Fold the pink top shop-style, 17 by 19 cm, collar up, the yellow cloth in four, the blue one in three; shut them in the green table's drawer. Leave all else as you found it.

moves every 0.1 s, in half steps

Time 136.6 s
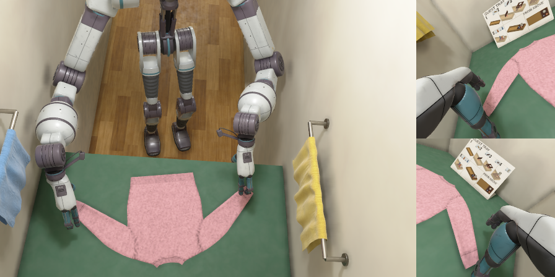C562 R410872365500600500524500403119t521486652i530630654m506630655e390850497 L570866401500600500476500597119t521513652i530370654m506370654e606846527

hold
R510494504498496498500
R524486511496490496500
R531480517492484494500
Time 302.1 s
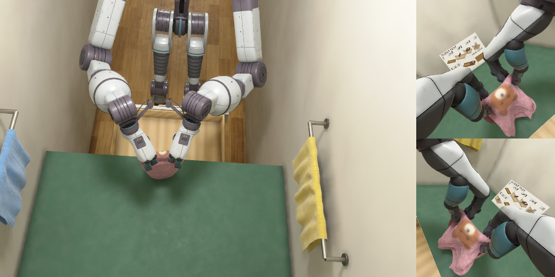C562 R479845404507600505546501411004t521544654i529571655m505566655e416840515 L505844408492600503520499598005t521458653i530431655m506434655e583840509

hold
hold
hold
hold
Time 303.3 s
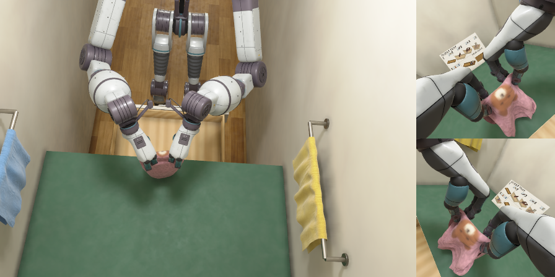C562 R479845404507600505546501411004t521544654i529571655m505566655e416840515 L505844408492600503520499598005t521458653i530431655m506434655e583840509

hold
hold
hold
hold
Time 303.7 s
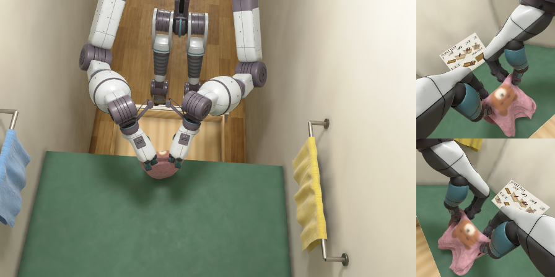C562 R479845404507600505546501411004t521544654i529571655m505566655e416840515 L505844408492600503520499598005t521458653i530431655m506434655e583840509

hold
hold
Re518510503
Re538520506
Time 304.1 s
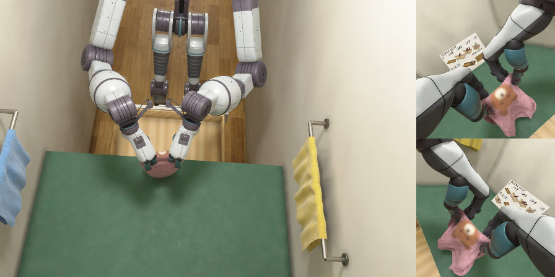C562 R479845404507600505546501411004t521544654i529571655m505566655e418841515 L505844408492600503520499598005t521458653i530431655m506434655e583840509

R500498500e548522506
Re538516506
hold
hold
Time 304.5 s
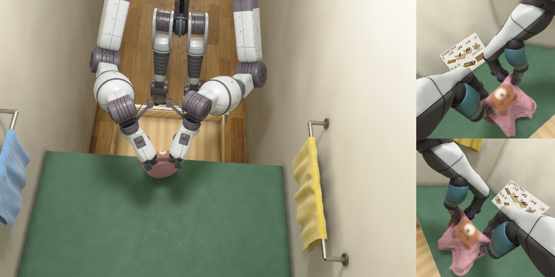C562 R479844404507600505546501411004t521544654i529571655m505566655e425844516 L505844408492600503520499598005t521458653i530431655m506434655e583840509

hold
hold
hold
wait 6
R498500510 L500500510
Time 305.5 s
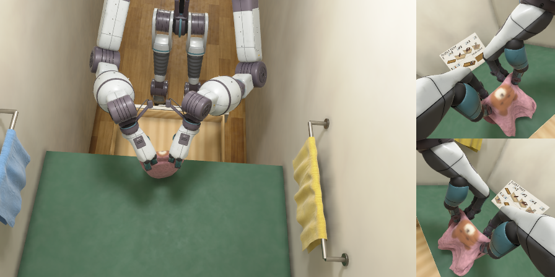C562 R479845404507600505546501411004t521544654i529571655m505566655e425844516 L505844408492600503520499598005t521458653i530431655m506434655e583840509

R495500522498502500500 L497500522498502500500
R491500530 L495502528
R491500532 L493500530
R489500534498502500500 L491500532500502500500
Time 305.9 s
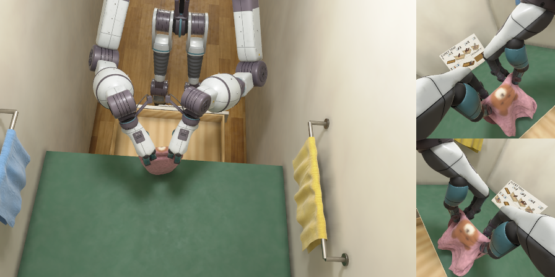C562 R477845410507600504545500411004t521544654i529571655m505566655e423847520 L504844413492600502521500598005t521458653i530431655m506434655e584842512

R489502536 L491502534498502500500
R486504539500502500500 L488504538498502500500
R484502545498502500500 L486502541498504500500
R482504549498504500500 L484504545
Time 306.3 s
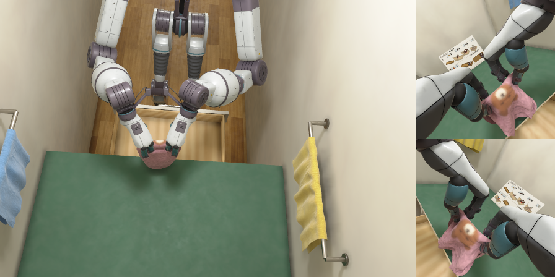C562 R475845418507600502544499410004t521544654i529571655m505566655e420850528 L501845421492600500523501597005t521458653i530431655m506434655e585845516

R480506553 L480506549498504500500
R476508555500504500500 L478508551e505514520
R472510557498504500500 L476510553498504498500
R470514559498504500500 L470514555498506498500
